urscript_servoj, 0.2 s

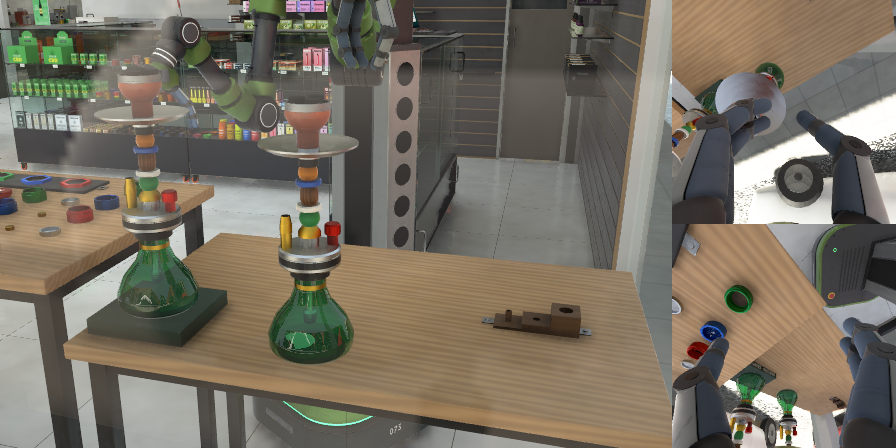R joints -12 4 135 -4 -98 -161, 465 -121 982, 2 17 -98, -100 9 0, 126, tips 0 -72 145, 12 71 146, -12 71 147. L joints 41 58 85 -29 -110 -152, 517 672 1192, -1 -1 -100, 4 100 -1, 28, tips 0 23 146, 12 -22 147, -12 -22 147. Torso joints 596. Base. Camera 1227 1457 1277, -61 -73 -31, -77 64 0
servoj([-0.2099, 0.0703, 2.3642, -0.0649, -1.7180, -2.8091]) # right
rq_move(0) # right
set_thumb([0.000, -0.072, 0.145]) # right
set_index([0.012, 0.071, 0.146]) # right
set_middle([-0.012, 0.071, 0.147]) # right
servoj([0.7220, 1.0059, 1.4801, -0.5143, -1.9221, -2.6548]) # left
rq_move(199) # left
set_thumb([0.000, 0.023, 0.146]) # left
set_index([0.012, -0.022, 0.147]) # left
set_middle([-0.012, -0.022, 0.147]) # left
set_torso([0.596])
set_base([0.000, 0.000, 0.0000])

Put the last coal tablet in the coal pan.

servoj([-0.2080, 0.0706, 2.3633, -0.0636, -1.7177, -2.8102]) # right
servoj([0.7950, 1.0577, 1.4093, -0.4687, -1.8795, -2.6865]) # left
set_thumb([0.000, 0.022, 0.146]) # left
set_middle([-0.012, -0.022, 0.146]) # left
set_base([0.000, 0.000, -0.0002])
